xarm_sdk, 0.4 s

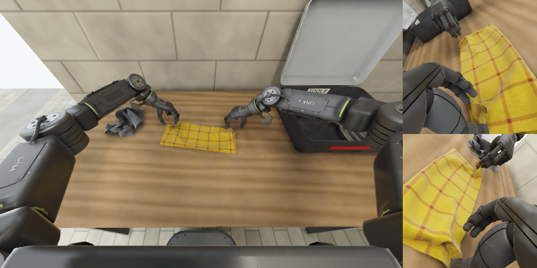R 561 -145 51, 3 7 -100, 25 97 7, 38, tips 13 14 104, 20 65 105, 5 65 105, -8 34 56, -18 33 50. L 583 144 54, -18 -8 -98, -9 99 -6, 37, tips 12 -15 105, 20 -64 106, 5 -64 106, -9 -33 56, -18 -33 50. Base. Head 0 52. Camera 130 -1 548, 61 0 -79, 0 -100 0
right.set_servo_cartesian([560.9, -145.1, 51.1, 175.9, 0.4, 165.6])
right.set_gripper_position(398)
right.move_thumb(12.5, 14.3, 104.4)
right.move_index(19.7, 64.6, 105.3)
right.move_middle(5.1, 64.6, 105.3)
right.move_ring(-8.4, 34.0, 55.7)
right.move_little(-17.6, 33.3, 50.0)
left.set_servo_cartesian([582.7, 143.7, 53.7, -176.2, -10.8, -175.8])
left.set_gripper_position(386)
left.move_thumb(12.2, -14.8, 104.8)
left.move_index(19.9, -64.0, 105.6)
left.move_middle(5.5, -64.1, 105.6)
left.move_ring(-8.5, -33.4, 55.9)
left.move_little(-18.3, -32.7, 50.1)
base.move(0.0, 0.0, 0.0)
head.move(0.0, 52.0)

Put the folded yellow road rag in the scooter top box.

right.set_servo_cartesian([562.2, -125.4, 100.7, 176.5, 0.5, 167.9])
right.set_gripper_position(436)
right.move_thumb(12.5, 12.7, 104.4)
right.move_index(19.6, 66.4, 105.3)
right.move_middle(5.1, 66.2, 105.3)
right.move_ring(-8.5, 34.0, 54.9)
right.move_little(-17.8, 33.3, 49.8)
left.set_servo_cartesian([563.6, 135.8, 100.3, -177.1, -1.5, -167.6])
left.set_gripper_position(432)
left.move_thumb(12.3, -12.6, 104.8)
left.move_index(19.9, -65.4, 105.5)
left.move_middle(5.4, -65.5, 105.6)
left.move_ring(-8.6, -33.4, 55.9)
left.move_little(-18.1, -32.7, 50.1)
base.move(0.0, -0.2, 0.0)
